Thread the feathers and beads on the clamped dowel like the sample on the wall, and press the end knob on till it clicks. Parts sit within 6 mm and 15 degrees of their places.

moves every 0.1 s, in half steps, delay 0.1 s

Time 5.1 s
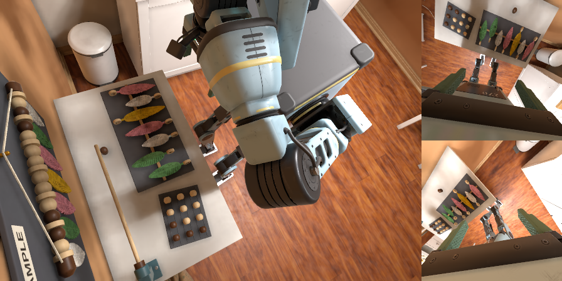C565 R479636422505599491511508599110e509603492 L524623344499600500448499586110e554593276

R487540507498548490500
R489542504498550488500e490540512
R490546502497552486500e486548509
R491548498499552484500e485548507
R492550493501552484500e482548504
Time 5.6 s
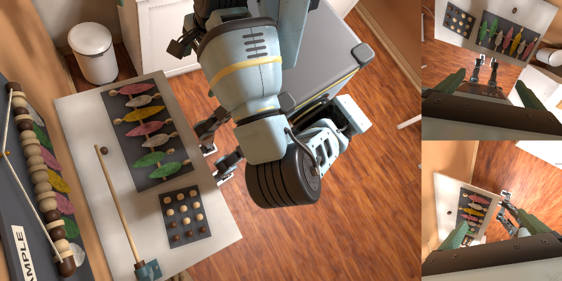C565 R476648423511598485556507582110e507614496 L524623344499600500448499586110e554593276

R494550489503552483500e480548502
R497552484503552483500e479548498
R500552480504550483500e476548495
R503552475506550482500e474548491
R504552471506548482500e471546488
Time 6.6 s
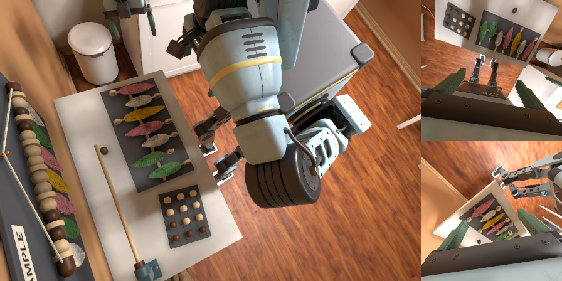C565 R478676409525595481597475502110e493640491 L524623344499600500448499586110e554593276

R520540459516540486500e467524468
R520538461516540488500e468522466
R520534461517536492500e468520466
R523532462517534492500e470516463
R524530466517534494500e472512463
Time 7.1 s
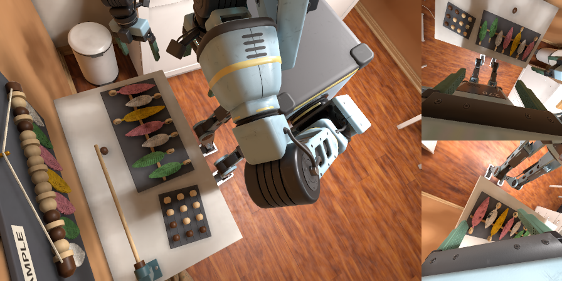C565 R483686398528595486588469464110e483647482 L524623344499600500448499586110e554593276

R522528469518532496500e472506463
R522528471518530498500e471504461
R521524475518530500500e474500463
R520522477516528501500e476500464
R518520480515526503500e478498466
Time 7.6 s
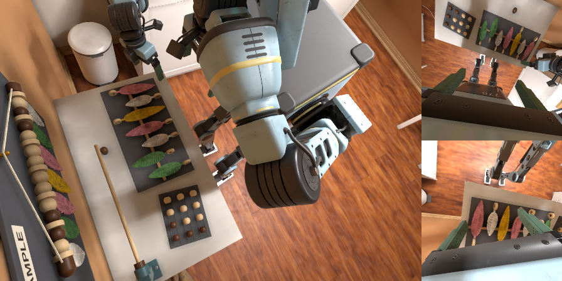C565 R489694390526596494572476435110e476649471 L524623344499600500448499586110e554593276

R519520484515524503500e480496465
R516518486513522503500e484492471
R514516489513522505500e484492473
R510514492511520506500e486492474
R510512492509518506500e487492478
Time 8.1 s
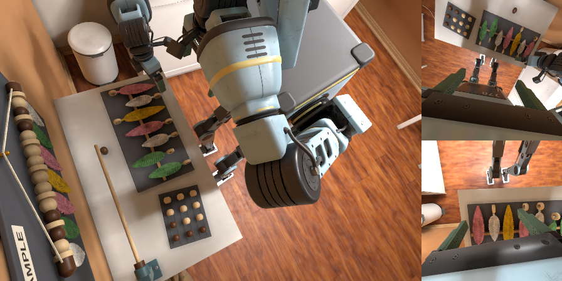C565 R493699386521598502556489418110e470647462 L524623344499600500448499586110e554593276

R509512494509514504500e489492478
R507510496507512505500e492492481
R505508497507512505500e492494483
R504508499505510503500e495494487
R502504500505508503500
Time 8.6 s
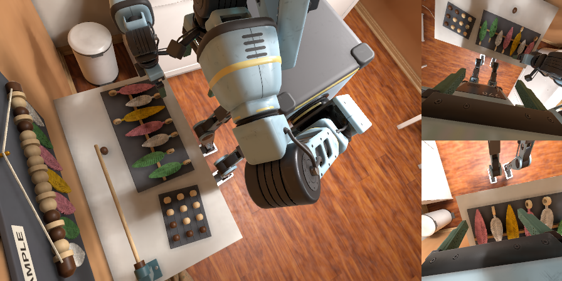C565 R495702385517598506545498411110e468645456 L524623344499600500448499586110e554593276

R502502500
R502502500500502502500
hold
hold
R504514501500502500460 L500508492500496500460e512492491
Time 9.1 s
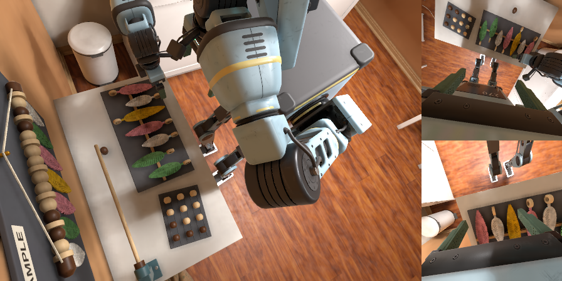C565 R495702384516599507543500410110e467645455 L524623344499600500448499586110e554593276

R511530502502502500460 L502520479500490500460e526488480
R519544502502500500460 L502538461500484500460e529502463
R521552504500500500460 L502554444500476500460
R517542503500500500460 L504566432500470500460
R513528501500502498466 L505572427500466500469
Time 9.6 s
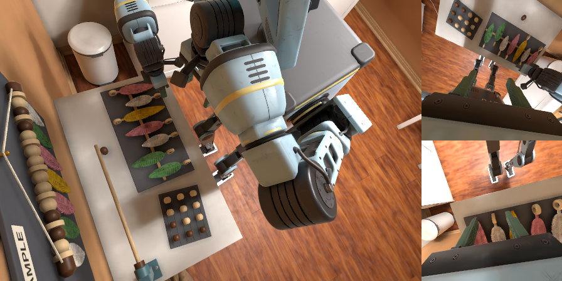C565 R499713385516598508542501409053e467649454 L525633334499600500436499577060e560594268

R506512501 L505574425500464500500
R500502502500500500500 L505574425500464498500e542538446
L505574425500464498500
R500500500 L504574423500464500500
L504574423498464500500
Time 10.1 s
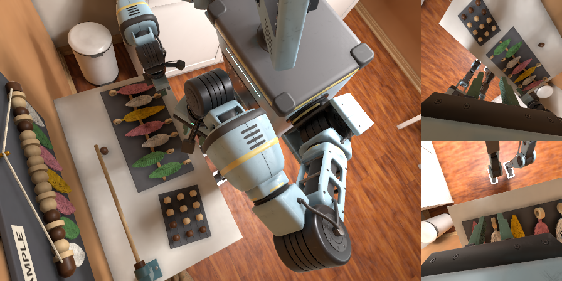C565 R500715386516598508541500409026e467651454 L525653313500600500414500551036e570605253

L505574425498464500500
L505572427500464500500
L503572428500464500500
L505574425500466500500
L505574425498466500500
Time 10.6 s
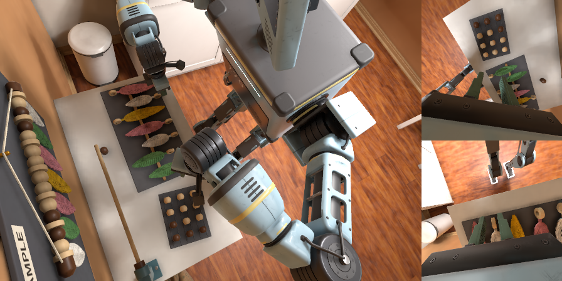C565 R500715385516598508541500409026e467651454 L526674293500600500402500519036e583619242

L505574425498464500500
L505572427500466498500
L503570428500468500500
L502564434498470500500
L504554444498474500500
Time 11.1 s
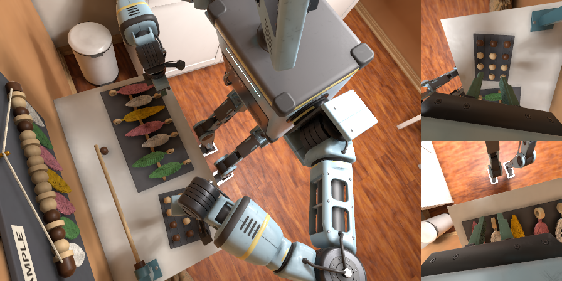C565 R500715385516598508541500409026e467651454 L527694272500600500401500487036e594630236

L503542456498480500500
L502528473500488500500
L501516484500492500500
L500508492
L500502498
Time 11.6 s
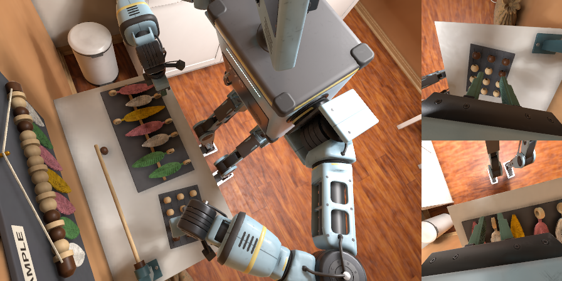C565 R500715385516598508541500409026e467651454 L527702264500600500404500473036e598635235

hold
hold
hold
R500512500 L505504513e498494500
R500524500 L512512528
R502530500 L523524548
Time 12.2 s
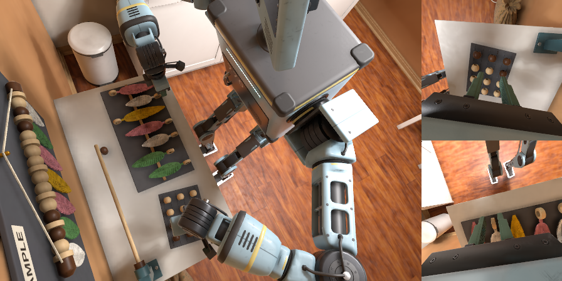C565 R500717385516598508541500409026e467652454 L528703265500600500404500473036e598635235

R502532500 L530534565
R500526500e500506500 L530540563
R500518500 L523540548
R500512500 L515532532
R500506500498500500474 L510522518
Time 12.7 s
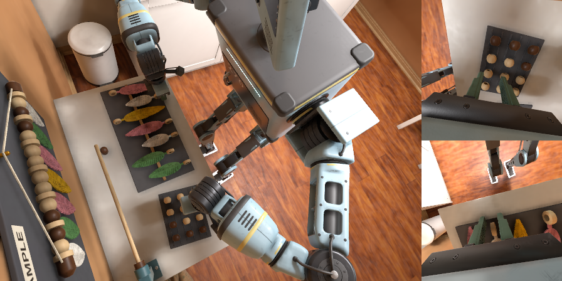C565 R501724385516598508542500409026e468655453 L535713280500600500404500473036e596639236

L504510507
R500500500
hold
R500498500
R500488500
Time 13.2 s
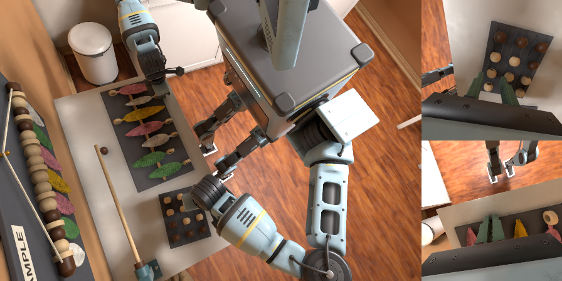C565 R501724385516598507542500409006e468655454 L536715281500600500404500473036e595641236

R500472500500498500500
R500448500502496500500
R500432500502488500500
R502440498502464500500
R501458494502438500500e484474463
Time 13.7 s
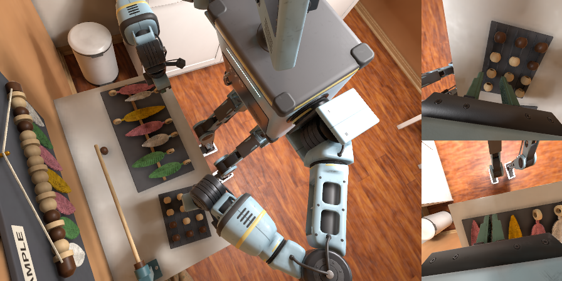C565 R501712385515598509549500413005e467651453 L536714281500600500404500473036e595641236

R500474490502418500500e483480448
R498484488504406499500e484486444
R495488485504402499500e488488441
R492488481502402500500e490488445
R482488473502404502500e491486447
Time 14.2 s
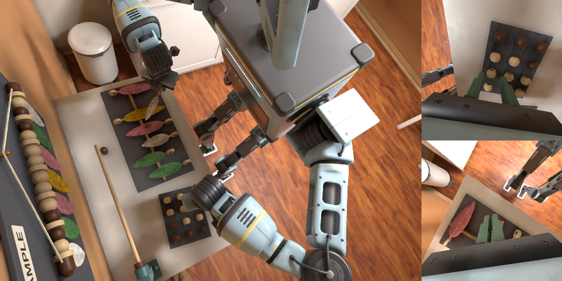C565 R500706382504598521597501477005e463646440 L536714281500600500404500473036e595640236

R472490465502404502500e495484448
R459488453503402503500e496480454
R450490449503402505500e498480462
R445490442503402505500e499480467
R442488439503402505500e499478478
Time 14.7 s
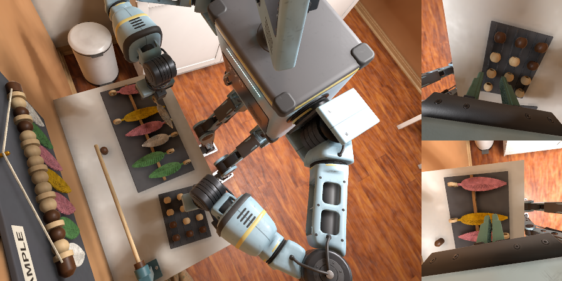C565 R490702370482596519578502563005e461641427 L536715281500600500404500473036e595640236

R441484435502402510500e500474482
R441478433503404516500e501472484
R440462429501408524500e502466489
R440448429498414531500e503460497
R446444438496430538500
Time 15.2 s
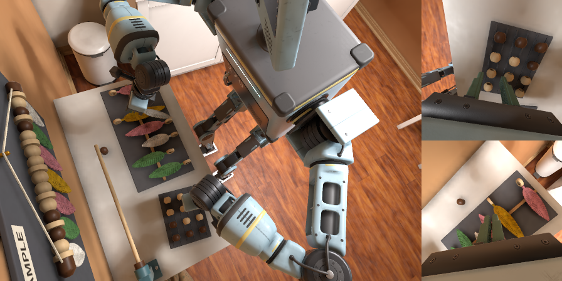C565 R473695352460591497500503600005e462633422 L536714281500600500404500473036e595641236

R454446448491448543500
R460452455487466544500
R463458459485478544500
R467464460483484545500
R468470464483490545500
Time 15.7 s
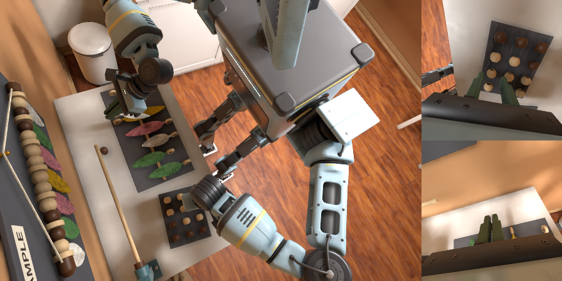C565 R461682339432568470461502592005e462627421 L536715281500600500404500473036e595640236

R471472467481496545500
R473474469481498543500
R478478472482498539500e506496462
R480484476483500534500e520450439
R483486479486500530500e536410421
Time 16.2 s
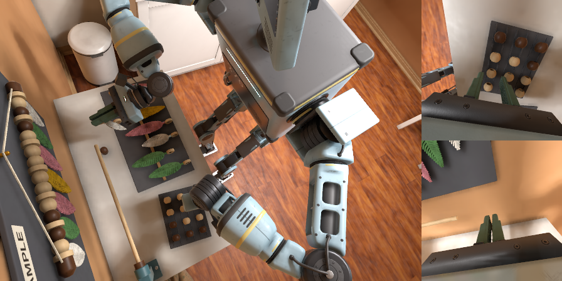C565 R454675330414530459457500590005e463627413 L535715281500600500404500473036e595641236

R482486483489502525500e546414417
R485490489492502518500e541442434
R491498494494502511500e526472458
R496498499497500507500e512488481
hold
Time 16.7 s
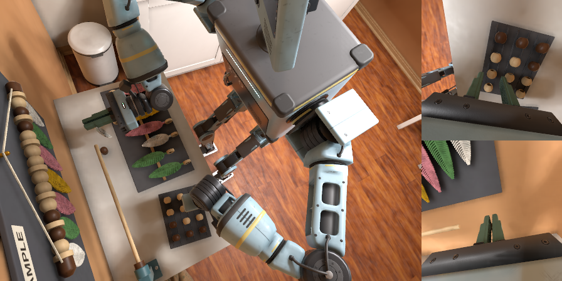C565 R450671326410509457457500590005e472610395 L536715281500600500404500473036e595641236

hold
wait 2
R500500500
R502498498 L500502500
R503494487 L500510500
R509490474 L502520500
